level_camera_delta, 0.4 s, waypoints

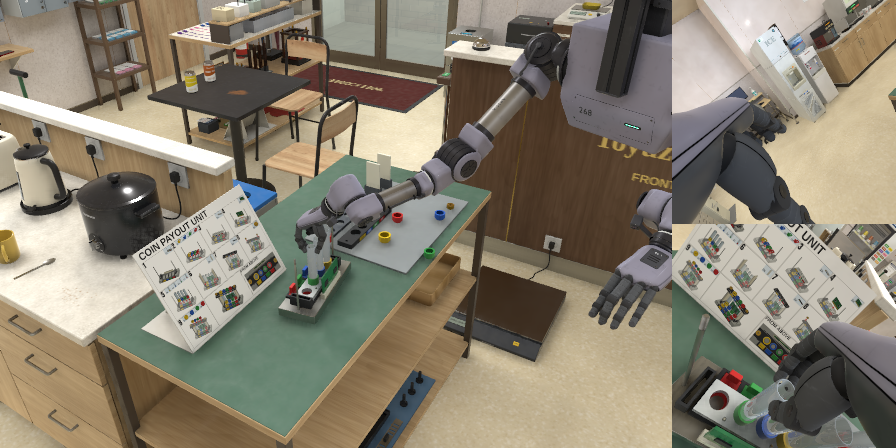R -92 947 1371, 0 100 0, -92 0 39, 18, tips 14 30 124, 22 63 125, 5 63 125, -12 43 56, -28 41 51. L 501 749 861, -29 94 -17, 74 33 59, 96, tips 15 12 123, 26 -105 124, 5 -106 125, -16 -106 122, -40 -102 103. Base. Camera 1116, -1 53 84, 100 3 0

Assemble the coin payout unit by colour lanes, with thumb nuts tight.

R500501500500500500499t500500500i500500500m500500500r500500500l500500500 L500500500 B500500500
